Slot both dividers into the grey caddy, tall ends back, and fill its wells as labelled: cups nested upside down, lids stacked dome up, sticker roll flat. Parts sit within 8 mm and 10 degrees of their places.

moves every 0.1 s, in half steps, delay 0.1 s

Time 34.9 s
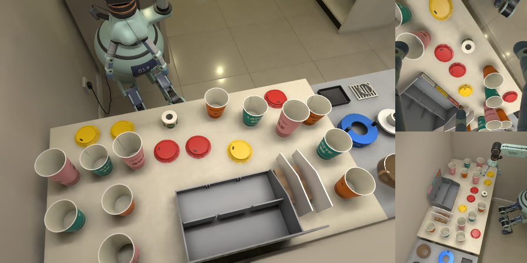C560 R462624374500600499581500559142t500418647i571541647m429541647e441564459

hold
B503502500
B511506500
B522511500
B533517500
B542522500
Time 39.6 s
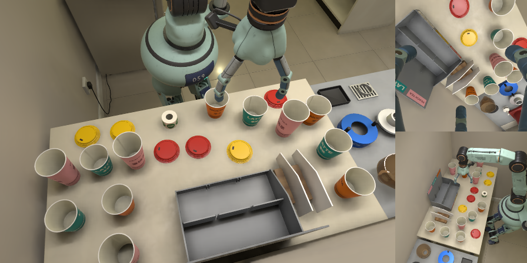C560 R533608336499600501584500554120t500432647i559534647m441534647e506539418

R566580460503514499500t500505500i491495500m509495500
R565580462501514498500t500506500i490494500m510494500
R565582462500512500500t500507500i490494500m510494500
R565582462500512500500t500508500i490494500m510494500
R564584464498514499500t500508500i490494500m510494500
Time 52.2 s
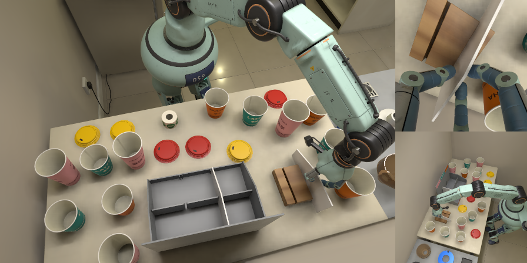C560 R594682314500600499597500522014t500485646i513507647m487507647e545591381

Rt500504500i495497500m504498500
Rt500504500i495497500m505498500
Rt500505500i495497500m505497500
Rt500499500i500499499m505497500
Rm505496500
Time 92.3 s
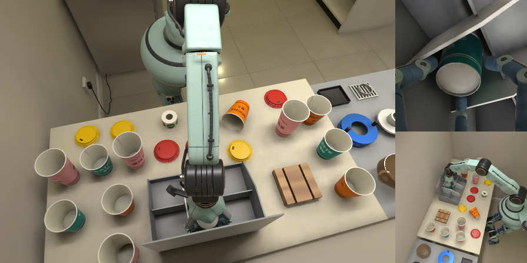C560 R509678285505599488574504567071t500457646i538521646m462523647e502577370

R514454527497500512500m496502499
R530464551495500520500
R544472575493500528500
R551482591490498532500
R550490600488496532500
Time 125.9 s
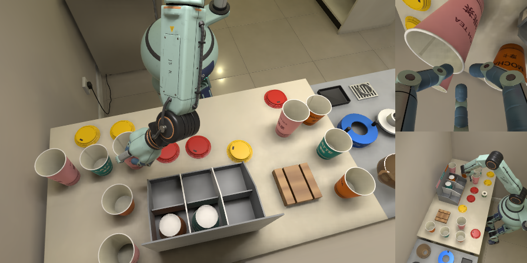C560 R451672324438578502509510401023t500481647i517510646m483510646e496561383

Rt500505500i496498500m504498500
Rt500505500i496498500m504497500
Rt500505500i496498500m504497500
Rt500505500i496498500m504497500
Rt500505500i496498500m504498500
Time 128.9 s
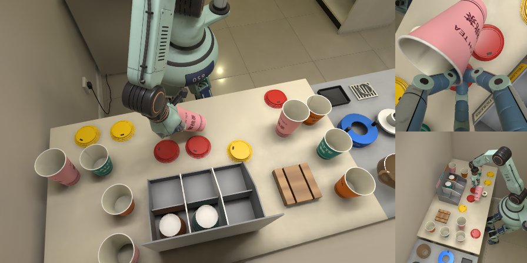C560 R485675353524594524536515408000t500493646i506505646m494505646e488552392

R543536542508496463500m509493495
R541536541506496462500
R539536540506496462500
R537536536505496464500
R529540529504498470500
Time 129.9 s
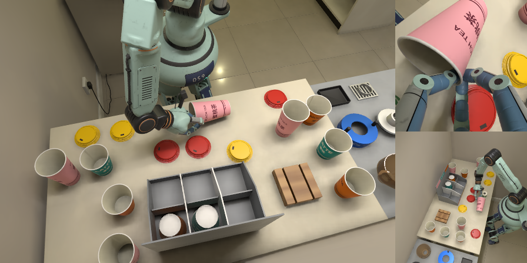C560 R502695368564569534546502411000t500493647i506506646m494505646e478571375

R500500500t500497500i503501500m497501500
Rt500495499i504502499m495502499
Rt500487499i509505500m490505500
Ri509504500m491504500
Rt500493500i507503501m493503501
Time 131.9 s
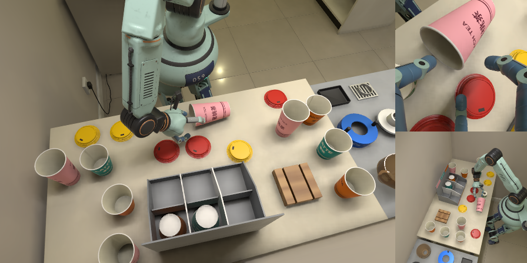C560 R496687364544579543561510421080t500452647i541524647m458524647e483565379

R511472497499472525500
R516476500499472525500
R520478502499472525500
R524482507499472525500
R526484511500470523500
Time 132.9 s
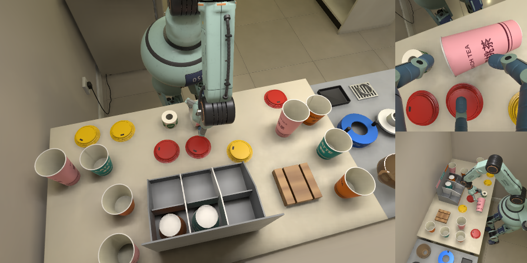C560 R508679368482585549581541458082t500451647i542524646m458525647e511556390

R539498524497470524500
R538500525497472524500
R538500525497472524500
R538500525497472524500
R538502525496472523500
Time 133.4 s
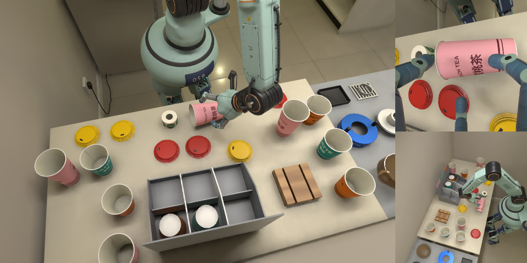C560 R518679375451579537578559478082t500451647i542524646m458525647e525558395

R538504525496472523500
R537506527496472523500
R536506526495472525500
R534508525495472525500
R531512526496472523500
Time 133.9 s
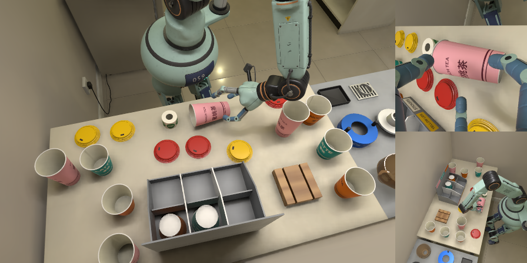C560 R528680381427566517566575494082t500451647i542524646m458525647e541563400

R530516525494472522500
R526518523493472524500
R524520522493472524500
R521524520493472524500
R519528518495472525500
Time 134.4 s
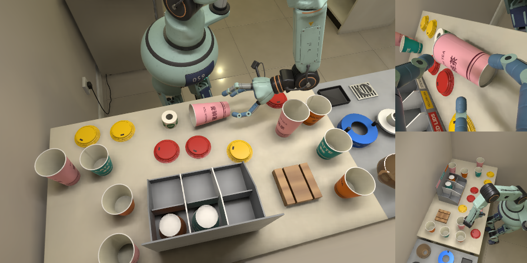C560 R534685386413548492548588505082t500451647i542524646m458525647e558575407

R516530516495474525500
R512530514493476524500
R507526511494480518500
R502520508497484512500
R500510504499492506500
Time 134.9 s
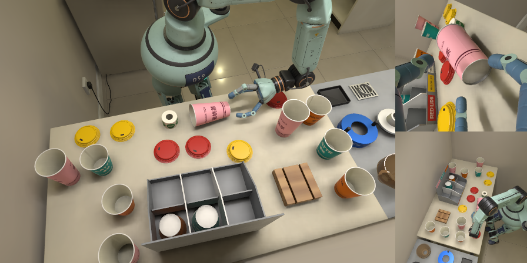C560 R537691390409530472529595508082t500451647i542524646m458525647e570589412

hold
hold
R490514497
R480526495
R472530493
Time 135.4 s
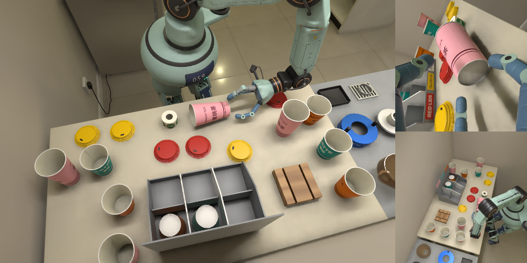C560 R535694389409529471528596508082t500451647i542524646m458525647e570592412

R468526490t500505500i496498500m504497500
R468518490
R473510491t500505500i496498500m504497500
R482502494t500505500i496498500m505498500
R494500499t500505500i496498500m505498500
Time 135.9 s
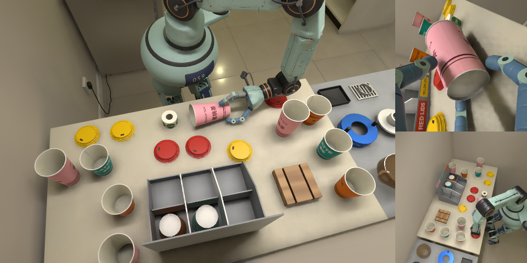C560 R527699387409529471528596508069t500458647i538522646m463521647e570595408

Rt500505500i496498500m505497500
Rt500505500i496497500m505497500
Rt500505500i496497500m505497500
Rt500501500i499499500m502499500
Rt500504499i494497499m506496498
Rt500508498i490495498m510494497
R500496500t500509497i488494497m511493496
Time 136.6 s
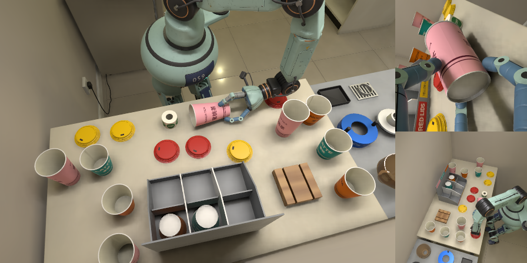C560 R528699387409529471528596508060t500463647i534520647m467519647e570595408

R501476498t500508498i490495497m510495497
R502452492502500497500i491495498m509495498
R508436475509500489500t500505499i492496498m508497498
R512428453516500481500t500504499i493496498
R515428437522500476500
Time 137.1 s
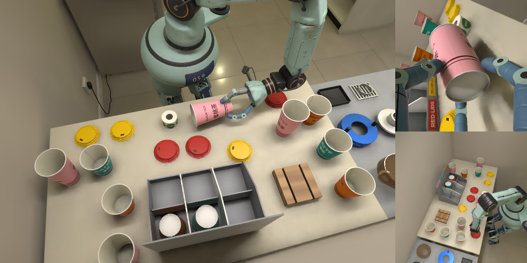C560 R529686381412539473536592514058t500465646i533519646m468518646e561579407

R515432428521498473500i493497498m507497498
R514438422519496472500
R514442418520496470500
R513448417520496470500
R511450416517494471500i494497499m506497499
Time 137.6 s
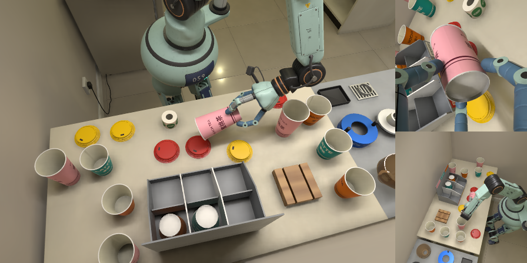C560 R533670360427566482559574532057t500465646i533519646m469518646e539559405

R508452416516492470500
R505454417517492468500
R503458418515492467500
R502458415512492468500
R501458417512492468500
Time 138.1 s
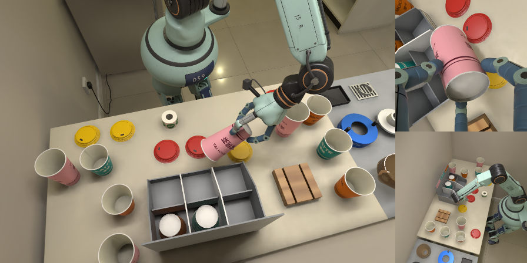C560 R535658337451586488574549546057t500465646i533519646m469518646e526552402

R500458418512490468500
R499462420511490467500
R496466421511490467500
R495470422509490466500
R494474424507490465500
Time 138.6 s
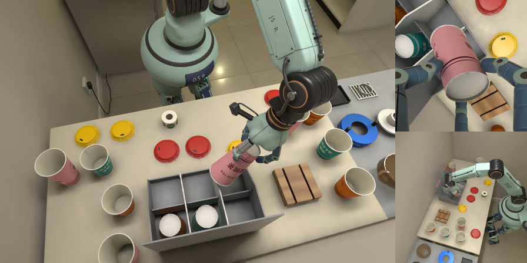C560 R535648316480598495580519556056t500465646i533519646m469518646e517555394

R492476428507490465500
R491480429506488466500
R492488435505490468500
R493492442505490468500
R493496454504492474500
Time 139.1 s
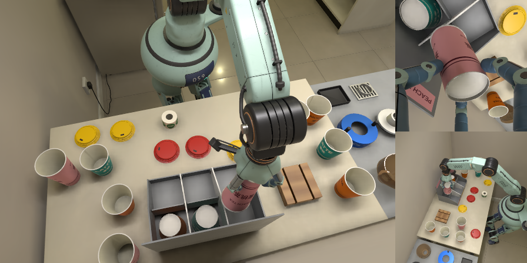C560 R534643298511599501576491565056t500465646i532519646m469518646e510564381

R494498466502494480500
R499500483500498488500
hold
hold
hold
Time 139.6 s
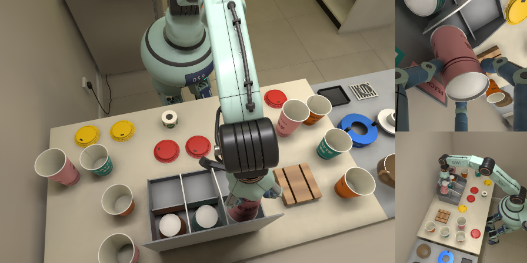C560 R533643293521598502573484566056t500465646i532519646m469518646e507568377

hold
R500504496504500498500
R500508493508500495500
R502512489510500494500
R502516489510500494500
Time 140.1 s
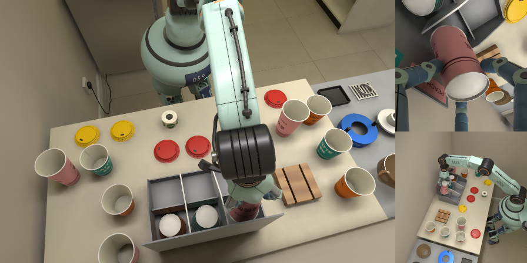C560 R533644292523597506572479566056t500465646i532519646m470518646e507573374

R501532494
R499548497
R500566500
R500580500
R500580500
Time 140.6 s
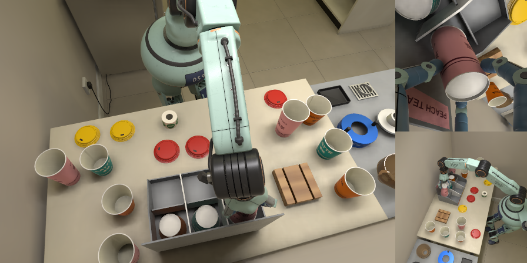C560 R533659291525597509572476565056t500465646i532519646m470518646e507579370

R500572500i496496499m504497499
R499560502
R500542500t500503499i497497499m503498499
R502522501t500501500i499499500m501499500
R502506501500500500500t500499500i501501500m499501500
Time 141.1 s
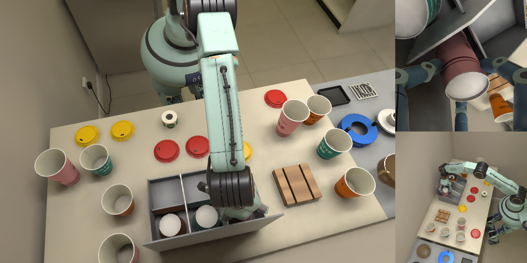C560 R533673291525597509572476565057t500464646i533518646m469518646e508584367

Rt500497500i503502500m497502500
Rt500495500i504503500m496503500
Rt500493500i505503500m494503500
Rt500495500i502502500m496502500
hold
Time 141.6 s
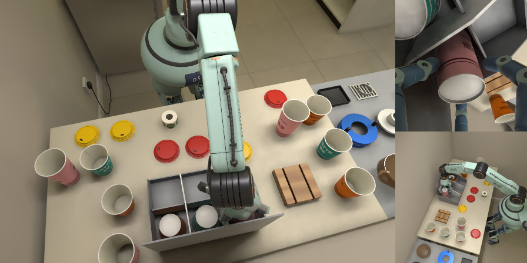C560 R534673291525597509572476565069t500457646i537521646m463521646e508584367

hold
hold
hold
hold
R500478500
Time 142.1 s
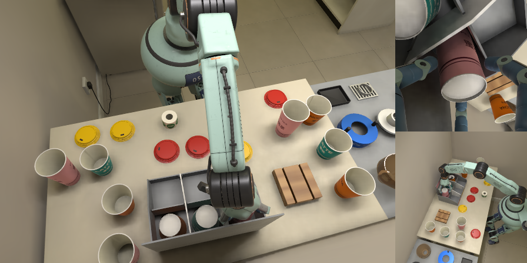C560 R534673291525597509572476565070t500457646i537522646m463522646e508584367

R497456501t500505500i496497500m505497500
R484450507501498505500t500511500i490494500m510494500
R466460514504496512500t500511500m510494500
R442470526507494520500t500511500i490494500m510494500
R421480534510494527500t500511500i491494500m509494500
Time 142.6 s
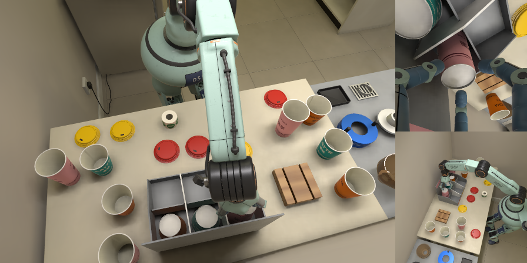C560 R526663295516598512572480566047t500469646i528516646m473516646e506578371

R410490537513494529500t500502499i497498499m503498499
R407502538512494531500t500509497i488493495m512493495
R407508538512492531500t500501500i498499500m502499500
R408512541512492531500t500509498i490494497m511494497
R406514540514492532500t500500502i502501503m498502503
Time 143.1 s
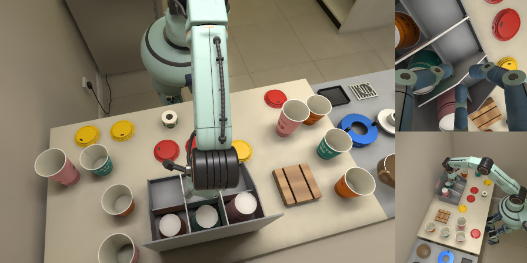C560 R501663306489597522572492569025t500478645i518510644m483510645e503573373

R407516538514492532500t500504499i495497498m505497498
R407518538514492532500t500496502i504503502m496502502
R406518537512494531500t500498502i503502502m496502502
R407518538513494529500t500497501m495503502
R406520540513492529500
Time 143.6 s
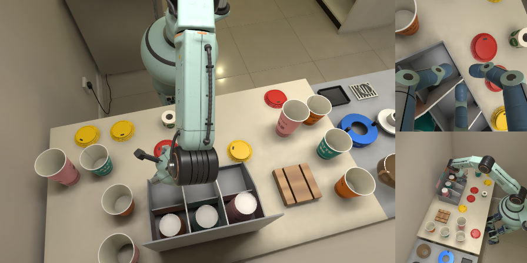C560 R475667316463587532568502573028t500477647i519511646m481511646e499572373

R405520539512492531500
R407520538512492531500
R407520538513492529500
R407518538513492529500
R410518537513492529500
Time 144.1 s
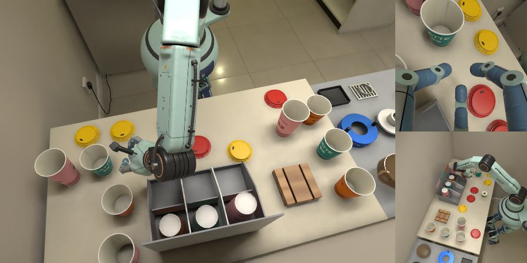C560 R449671327440570538562510578030t500477646i520511647m480512646e494574372

R416518536512492526500
R431514529509492520500
R450510521507494516500
R474506512
hold
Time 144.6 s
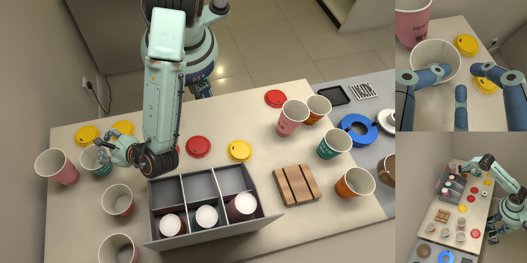C560 R433674334428556540556513582030t500477646i520511647m480512646e490577370

hold
hold
R489524507
R477546514t500504500i495497500m504498500
R475554515
R478546513t500504500m504498500
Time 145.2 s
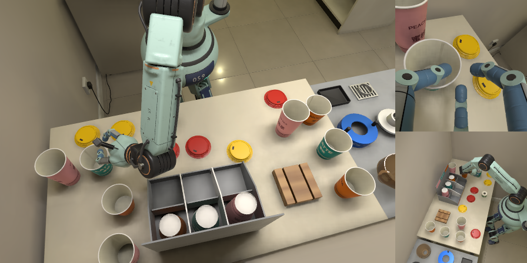C560 R429682337427556540556514582024t500480646i517510647m482510647e487581368

R486528508t500504500i495497499m504498500
Rt500504501i495497500m504498500
Rt500504500m504497500
Rt500505500i496498500m504497500
Rt500505500i495497500m504497500
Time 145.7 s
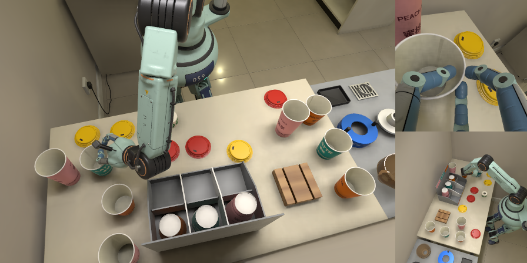C560 R428685338427556540555514582012t500485647i511506647m487507647e486583367

Rt500505500i495497500m505498500
Rt500505500i495497500m505498500
Rt500500499i495497499m505497500
Rt500499500m505497500
Rt500504498i495497496m504497497
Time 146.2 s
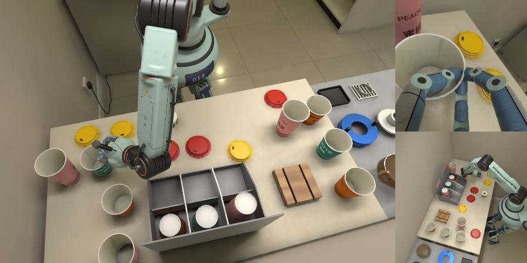C560 R428685338427556540555514582002t500488647i506504648m493504648e486583367

Rt500509497i491495494m508496494
Rt500512495i486492491m512493491
R500496500t500511495
R499480502498498499500
R498466503494494499500
